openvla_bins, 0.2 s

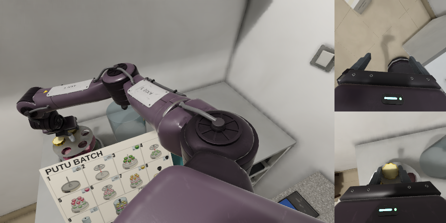R -437 77 742, -17 24 96, 95 -21 22, 45. L -567 556 379, -10 68 73, 40 -64 65, 110. Base. Head -66 45. Camera 748, 0 -71 -70

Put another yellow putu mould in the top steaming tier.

128 128 128 128 128 128 130 128 128 128 128 128 128 255 128 128 128 128 128
